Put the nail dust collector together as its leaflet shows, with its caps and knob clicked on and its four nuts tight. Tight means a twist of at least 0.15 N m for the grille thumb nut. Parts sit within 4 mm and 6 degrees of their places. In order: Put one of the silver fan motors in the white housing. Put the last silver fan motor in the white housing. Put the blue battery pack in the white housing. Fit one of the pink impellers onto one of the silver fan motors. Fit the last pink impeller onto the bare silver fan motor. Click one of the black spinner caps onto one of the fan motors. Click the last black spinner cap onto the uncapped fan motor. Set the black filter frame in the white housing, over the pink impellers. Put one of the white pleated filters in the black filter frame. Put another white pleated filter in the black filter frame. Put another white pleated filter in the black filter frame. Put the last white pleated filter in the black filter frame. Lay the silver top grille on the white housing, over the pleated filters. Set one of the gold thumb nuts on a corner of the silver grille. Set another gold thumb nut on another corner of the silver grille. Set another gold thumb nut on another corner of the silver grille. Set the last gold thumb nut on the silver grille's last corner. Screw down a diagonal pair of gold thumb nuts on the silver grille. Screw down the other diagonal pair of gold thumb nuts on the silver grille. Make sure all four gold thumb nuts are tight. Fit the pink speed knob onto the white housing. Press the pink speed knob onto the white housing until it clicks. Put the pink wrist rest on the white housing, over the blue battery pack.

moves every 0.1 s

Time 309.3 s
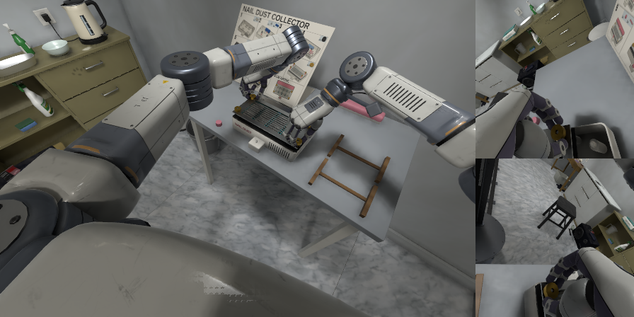C555 R550607342499600500404499474019t515529624i524563625m506564624r490540566l479539559e610560279 L517606399500600500595500467021t515472624i524436626m506436626r490460566l479461559e474555339 E523554

R499498499500554501500t503520493i498488496m500492497e537494466 L499500498500554500500t500492498i499506498m500506498r500499498l500500498
R499498500501553502500t504519494i498489497r500500497l501500498e532482469 L499500499500553500500t501488496i499508498m500508498r500500497l501500497
R499498500501550501500t504515495i498491497m500495498r500500497l501500498 L499500499500549500500t500488496m500506498r500500497
R499498500501545500500t504512497i499492498m500496499l500500498e515471484 L499499499500544499500t499487496i499508498m500507498r500500497l501499497
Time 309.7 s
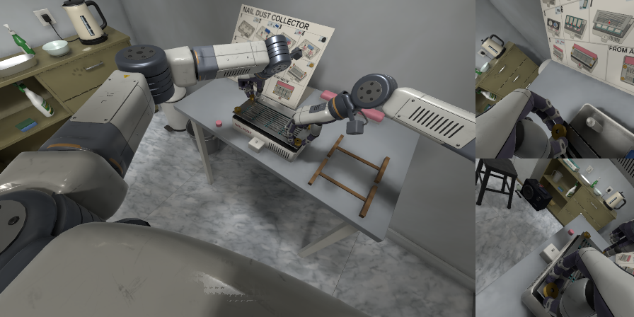C555 R550607342498600500409498541016t514531624i524562626m506562624r490540562l479539556e622555268 L517607399499600501552501414017t517470624i524437625m506438625r490460564l479461557e452553342 E523554

R499498500501542500500t504510497i499493498m500497499r500501497l500500498 L499499500501542499500t499490497i499507498r500500497
R500498500501540501500t503509498i499494498m500498499l500500498e504490495 L500499500501539499500t498492498m500506498r500500497l500500498
R500499500500541501500t503507498m500498499r500501497l500501498 L500499500501540499500t498493498i499506499r500500497l500500498e466497495
R500499500500543500500t503506499i499495499m500499500r500501498 L500498501500542499500t498494498i499505498m499505498l500500498
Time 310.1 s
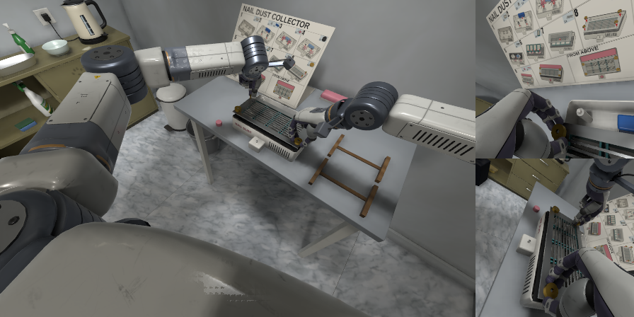C555 R550606342499600502451498587018t515530624i524562626m506562624r490541558l479539553e624548265 L517606399500600502491502400017t516470624i524438625m507438625r490460560l479460554e438553340 E523554

R500498500500545500500l500501499 L500498501500544499500t498496499i500504499m499504499r500499498l500499498
R499498499500545500500r500501500l500501500 L500499501500544499500t499496499i500503499m500503499e478500494
R499499499500544500500t502505499 L500499500501543499500r500498499
R499500499499542499500t502504499i499496498m500500499r500500501l500500501 L500499500501542499500
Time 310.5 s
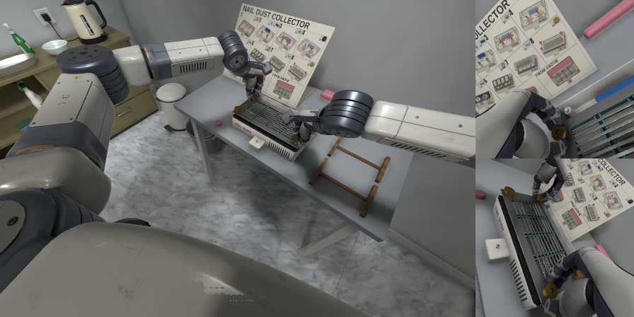C555 R550606342499600502508498600018t515529624i525562626m506563625r490542557l478541552e619548272 L517606399501600502437502422018t516471624i524438625m506437626r490459558l478459552e429553338 E523554

R500500499499542499500t502503500i499496499r500500502l501500502 L500499500500542499500r500499500l500500501
R500500499499541499500t501502500i499497499r500499503l501499503 L500499500499541499500r500500501
R501500499500541499500t502505499i499496499m500498500 L500499500500541499500
R501501499499545500500l500500501e465504525 L500499500500545500500e531519505
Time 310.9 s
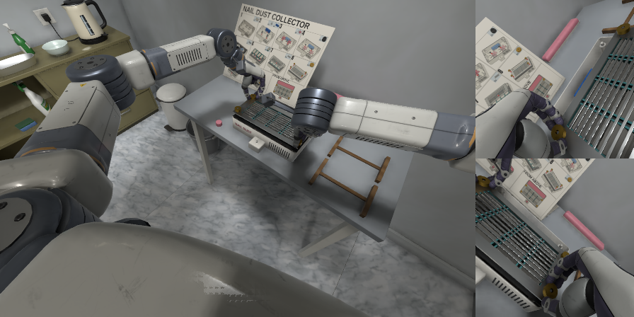C555 R550606342501600502560498580019t516529625i524562626m506564625r490541560l479540555e608550281 L517606399502600500405502468018t515471624i524438625m506437626r490458558l478459553e432558339 E523554

R500501499499549500500t501504499 L500500500500549501500
R499501500499548500500t500503499i499497499m500499500 L499501500500548501500
R499502500499541500500 L499501501501542502500
R499502499499529501500t500502499i499498499r500500501l500500501 L499501501501530502500
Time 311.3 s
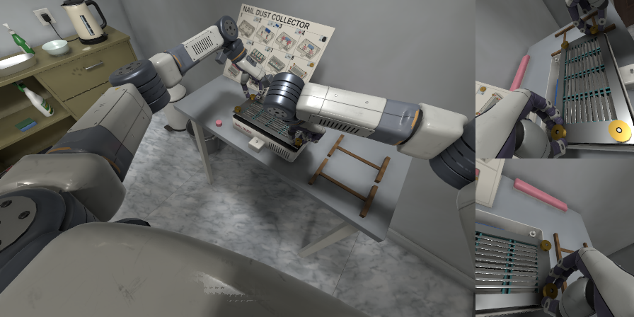C555 R550606342501600500595499530018t516529624i524561626m507563625r490541561l479540555e594555289 L517606399502600499404502529018t516471624i524438625m507437626r490458558l478459553e452560341 E523554

R499502499499515501500t500503499e484452506 L499501500501515502500t499496499m500504498r500500501l501500501e530493500
Rt500505499i499496499m500498499 Lt499495499
Rt500507499i499494499m499495498r500501498l500500499 Lr499500500
Rt501511497i499493498m499494497l500501498 L499501501500500500500t500496499i499502500l500500499
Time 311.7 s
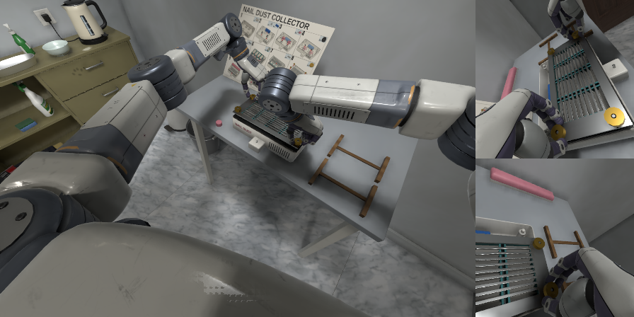C555 R550607342500600500599500517018t516531624i524563626m506564625r490541561l478540556e590543291 L517606399500600500409500542018t515470624i524438625m507437625r490458559l479459554e460559341 E523554

R500500500500499500500t501509498r500500497 Lt500496499m499505498
Rt500507498i499494498m500496498r499501497l501501498 Lt500495499i499503499r500500499
R499500500500497500500t500505499i499496499m500498499r500500498l500500499 L499501501500497500500t500495499m500504499
R500499500500487500500t500502500i500499500m500499500r500500501 L499500501500486500500t500499500i500501500m501501500
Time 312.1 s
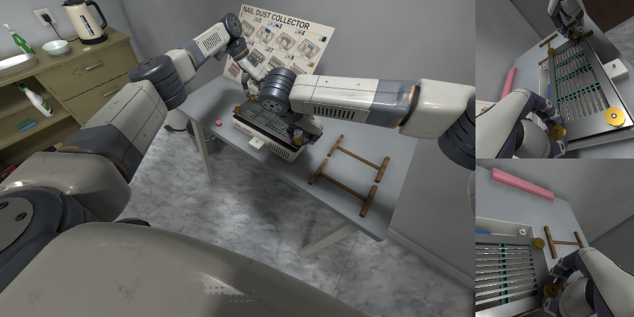C555 R550607342500600500599500517017t516531624i524562625m506563624r490542558l478541553e590542291 L517606399500600500409501542018t516471624i524438625m506437625r490458558l478460553e459559341 E523554

R501497499500474499500t500499500i500501500m500501500l500500501 L499499500500474499500t500501500i500499500m501499500r500500501
R501497499501461499500t500497500i500503500m500503500l500500501 L499498499500462498500t500503500i500496500m500497500
R501497499501453499500t499495500i500505500m500505500e533486480 L500497499500453498500t500505500i500495500m500495500e440503493
R501497499500450500500t499493500i499509500m500506501r500499503l501498503 L501496499500450498500t500506500i500490500m499493500r500500502l500500503
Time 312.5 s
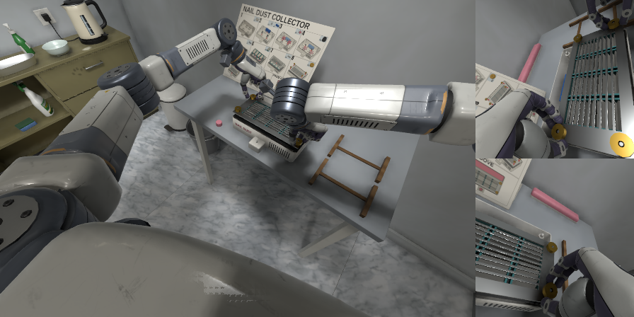C555 R550606342501600501585499553022t517528624i525564626m506565624r490542559l478541554e599539286 L517606399501600500400501505023t515473624i524435626m507434625r490458559l478460553e440562340 E523554

R500498499500453500500t499495500i499507500m500505501r500499505 L502497499500452498500r500500503
R500500500500455500500i499503500l500500503e533497475 L501499499500455498500i500496500r500499503l500500503
R500500501501456501500m501502500r500499503l500500502 L500500500500456499500i500501500r500500502
R501499501501456501500r500500502l500500502e531498472 L500500501500455499500r500500502l500500502
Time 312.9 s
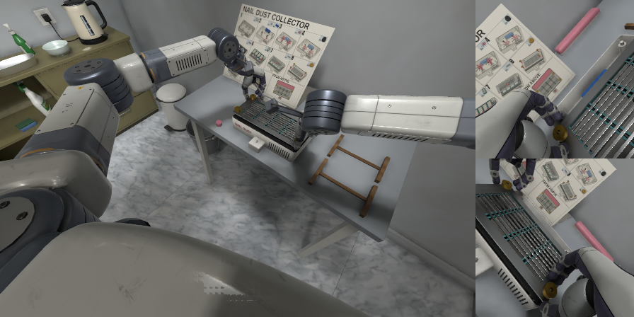C555 R550606342501600501530498596034t516522624i523571626m506571625r490540564l478540557e612537277 L517606399502600501421502438035t515478624i524427626m506428626r490458562l478460556e429558338 E523554

R501499501501456501500r500500502l501499502 L501499501500455500500
R501499501501457501500e519493478 L501499500500457500500r500500502
R501500501500459501500 L500500500500459500500r500501501l501500501
R501499501500461501500 L500501499499460500500r500501501
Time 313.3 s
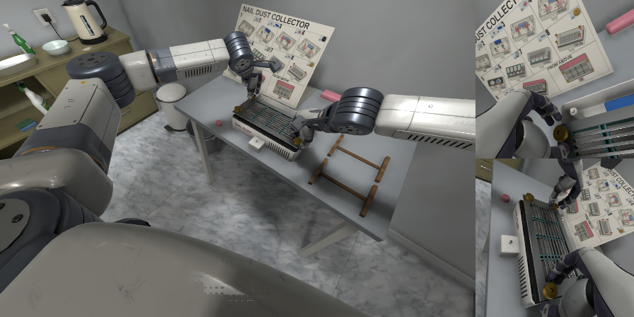C555 R550605342500600502479498598035t516522624i523571626m507572625r490540566l479539559e620535268 L517605399502600502462503408035t515478624i524429626m506428626r490458564l478460558e432556339 E523554

R500499502500463501500 L500501499499462501500r500501501
R501500502501464501500 L501501499499464501500l500501501
R500501501500465501500 L501502499499465501500r500501501
R500501501500463500500e503542503 L500502499498463501500
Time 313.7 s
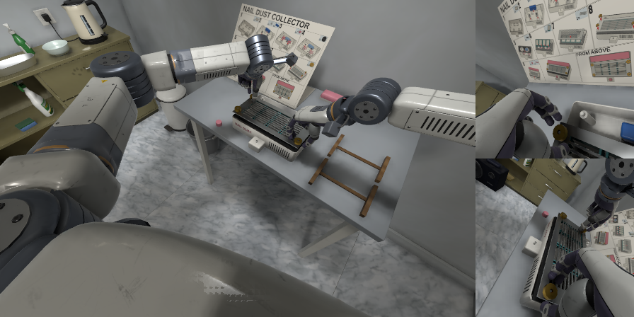C555 R550605342499600502435498576035t516522624i523571626m507572625r490540566l479539559e622539267 L517605399501600502511502401035t515478624i524429626m506428626r490459565l479460559e443556341 E523554

R499501500500458500500e496557509 L500502499498459500500
R500502499500454500500t499504500i500495500m500496500e488558513 L501503500499455500500t500497501i500505500m500504500
R501503499500450500500t499505500i500494500m500495500 L501503500499450501500t500496501i500506500m500506500
R501502501500445499500t500505500i500493500m500495500 L501501500499444500500t500495500i500506500
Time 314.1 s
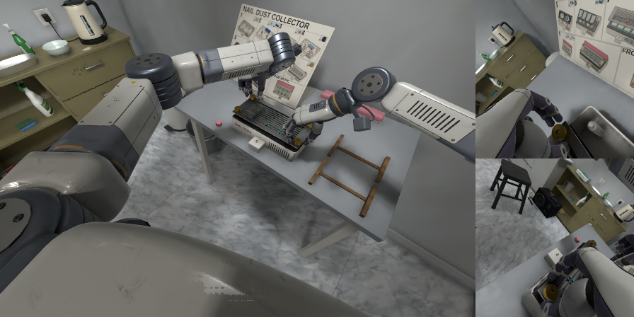C555 R550606342498600500402498520028t515525624i523567626m507569625r490540566l479539559e618559272 L517606399500600501569500428029t515476625i524433626m506431626r490460566l478461559e461558341 E523554

R500502501500448499500t500505500m500495500 L501501500499448500500t500494500i500505500m500506500
R500501501500456498500t500504500m500496500e464497530 L501502501499456500500t500492498i499504499m500503499
R500500500500481499500t500505499i500496499m500497499r500500499 L500501500499481501500t500498499i500502499
R500499500500510499500t501512497i499493498m499495498r500500497l500500498 L500499498500510501500t500493498i499505499m500504499r500500498l501500499
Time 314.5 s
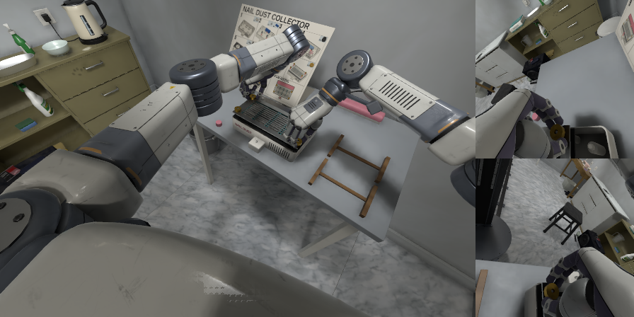C555 R550607342499600499406499465020t516529625i523563626m507564625r490540566l479539559e606560282 L518607399500600500597500477019t515470624i524437625m506435625r490460566l478461559e482558336 E523554

R500499499500535500500t500510497m499496498 L499499498501536501500t501490497i499507498m500508497r500500497l501500497e452500514
R499498500501548500500t500507498i500496499r500500497l501500497e537496468 L499499498500550500500t501483495i498510497m500510496r500500497
R499498500501552501500t501506499r500500497 L499499497500553500500t500489497i499506498m500506498r500500497l501500497
R499498500501550501500m500497499l501500498e529479472 L499499498500550500500i499506498r500500497
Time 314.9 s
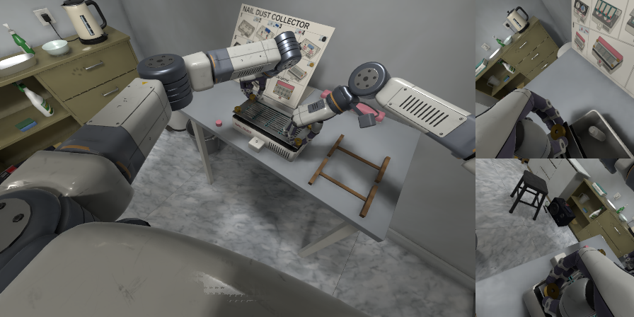C555 R550606342499600500402499520018t515530624i524561625m506563625r490540562l479539556e618559272 L517607399499600501569501427016t517469624i523438625m506437625r490460563l479461556e461557341 E523554

R500498500501547501500r500500497l500500498 L499499499500546500500r500500497l500500498
R500498500500544501500l500500498 L498499499500543500500t498491497r500500497l500500498e456498499
R500498500500541501500t500505498i499497499m500498499r499501498l500501498 L498498500501541499500t498492498m500505498l500500498
R500499500500540501500t500503499i499498500m500499500e504497496 L499498500501539499500t497493498i499506498m500504498r500499497l500499498
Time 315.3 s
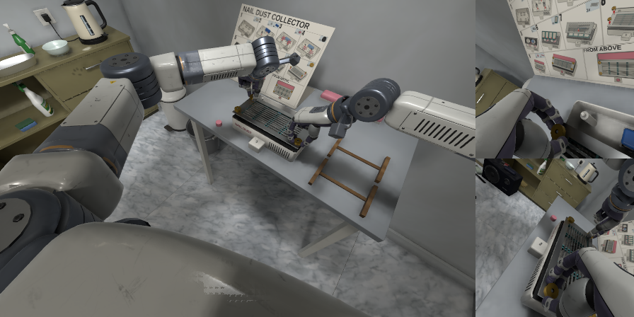C555 R550607342499600501430498572018t515530624i524561625m506564625r490540559l479539554e624549266 L517607398500600501517501401017t517469624i524438625m506437625r490460559l479461554e444557341 E523554

R500499500500542500500t500502500l500501500e499514501 L499498501501542499500t497494498l500499498e465498495
R501499500500546500500t501503499m500497499r500501501l500500501 L499498501501545500500i500505499
R501499500500548500500i499497499m500497499 L499498502501547499500r500499499l500499499e470495493
R500500500500547500500t501502499m500498499 L499498501500546499500t499492498i499505499
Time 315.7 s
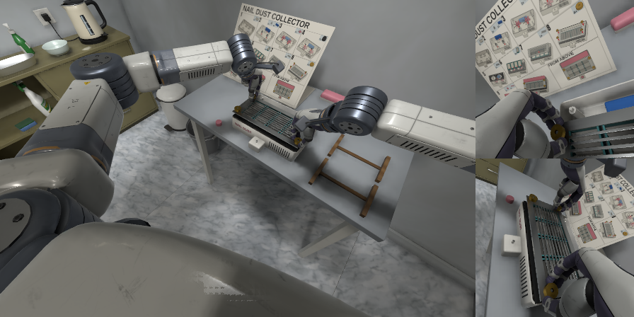C555 R550606342499600501475498597018t515530624i524562626m506565625r490541560l479540554e622552268 L517606398500600502466502406017t516470624i524438625m506437625r490459557l479460552e432556339 E523554

R500500500500545499500t500501500i499497499r500500501l500500501 L499498501500545499500r499499499l500499499
R500500499500543499500t500503500i499496499m500497499 L500498501501543499500r499499499
R501500499500542499500 L500498501501542498500t499493499r500498499
R501500499500542499500 L500498501500543498500t499494499i500504499
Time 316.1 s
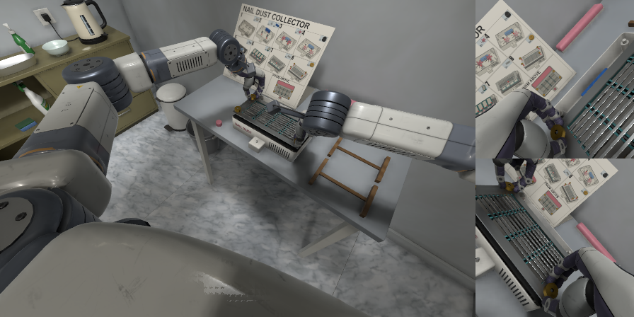C555 R550606342500600502535498594018t516530624i524562626m506564625r490541561l478540555e613555277 L517607398501600501419502442017t516470624i524438625m507437625r490458556l478458551e429558338 E523554

R501500499499543500500e467500525 L500499501500544499500r500499500
R500501499499547500500t500502499m500498499e464484526 L500499501500547500500t499495499i499503499m500503499
R500501499499547500500i499497499m500499500 L500499502500547501500t499497499m500502499r500500501l501500501
R500501499499544500500t499501500r500500501l501500501 L500500502500544501500t499498499i499502499r500501502l501501502
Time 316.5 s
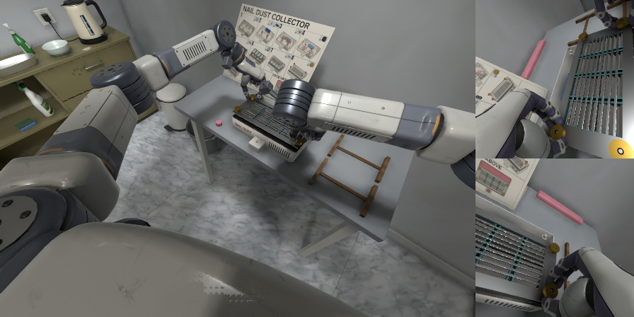C555 R550606342501600501586499551019t516530624i524562626m506564625r490541561l478540555e599551287 L517606399501600500400501506018t516470624i524438626m507436625r490457556l478458551e442561340 E523554

R499502500499538501500t499502500m500498500 L500500502500538501500t498499499m500501499r500501503l501501503
R499502499499524500500m500497499 L500500501500525501500t498497499i500504499m500502499r500501503
R499501499499510500500m500499499e487455505 L500500500t498493498i499506498m499503499r500500501l500500501e526494499
Rt500502499i500497499 Lt501488497i499508498m499505499r500500499l500500499e508497500
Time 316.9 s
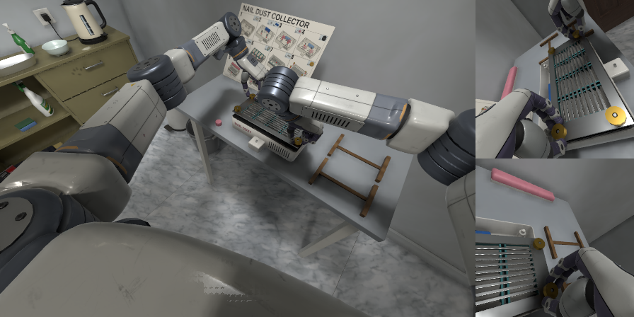C555 R549606342501600500598499518018t515530624i524563626m506564625r490541562l479540556e591550291 L517606399501600500409501541018t514470624i524437625m506437624r490458559l479459554e459558341 E523554

Rt500501500i500497499 Lt501487497r500499498l500499498
Rr500499501l500499501 Lt502492498i499506498m500502499r500499498
Rt500503500i499495499m500498500 Lr499499498
R499500499500494500500t500502500i499498500m500499500e503494498 L500500500500494500500t501496499i499503499m500501500r500500499
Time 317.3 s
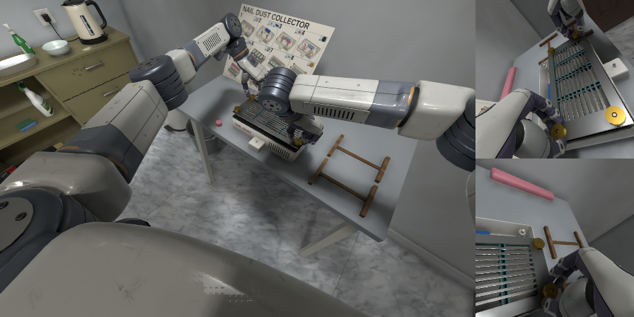C555 R550607342501600500599499517019t516529625i524562626m506564625r490540563l479539557e590543291 L517607399500600500409500541017t514470624i524437625m506438624r490457557l478458552e460559341 E523554

R500499499501481500500t500501500i500501500m500501500r500501499l500501499e509482494 L500499500500482499500t500499499i500500501m500500501r500501501l500501501
R501498499501468499500t500498500i500503500m500503500 L500497499500469498500t500501500i500498500m500498500
R501497499500458499500t499496500i500504500m500504500 L500497498500458498500t500503500i500496500m500496500
R501497499500452499500t499492499i500509499m500507500r500500501l501500501 L501497498500452498500t500507500i500491499m500492499r500500502l500500501e442499492
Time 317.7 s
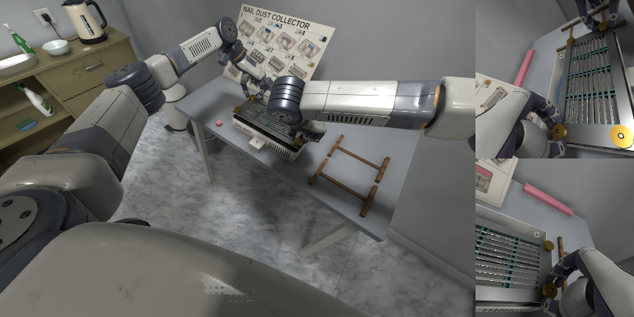C555 R550606342502600501586498551024t516528625i524565626m506566625r490541562l478540556e597537287 L517606399501600500400501506022t514472624i524435626m506435625r490458558l478459553e443562340 E523554

R501498499500451500500t499494499i500507499m500505500r500500502l500500502 L502497499500451498500t501507500m500493500r500502503l501502503
R500499499500453501500 L501498500500453498500t501504501i500496500r500503504
R500500500500456501500t500499500i500501500r500500502l500500502 L501499500500455499500r500502504l501502503
R500499501501456501500e531500474 L500500500500456499500r500500502l500500502e492494499
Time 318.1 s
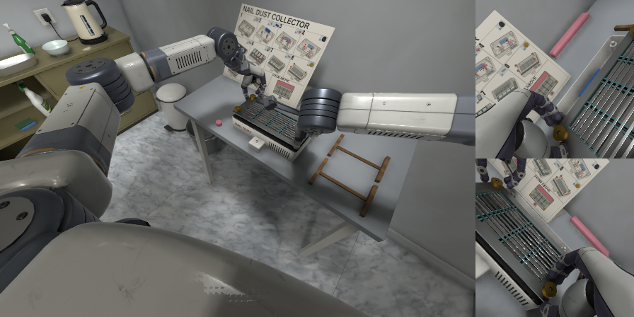C555 R550605342501600501538499593035t515522624i524572625m506571625r490541564l478540558e610536278 L517605399502600501416502445035t515478625i524428625m506428625r490461562l479462556e429558338 E523554

R501499501501456501500 L501499501500455499500r500500502l500500502
R501499501501457501500r500499501l500499501 L500499501500455500500r500500502
R501500501500458501500 L500500500499457500500l500500502
R501500501500459501500r500499501e513499485 L500500500499459500500
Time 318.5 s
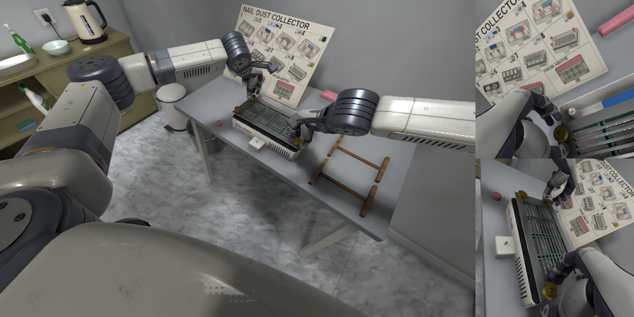C555 R550606342500600502480499598035t515522624i524572625m506571625r490540565l478539559e620537269 L517605399502600502461502408034t515478625i524428626m506428625r490461565l479462558e432557339 E523554

R500500501500460501500l501500500 L500501500499460501500r500499501
R500500501501463501500 L501501499499462501500e531497506
R500500502501465501500 L501502499499464501500
R500500501500465501500e503534502 L500501500499465501500
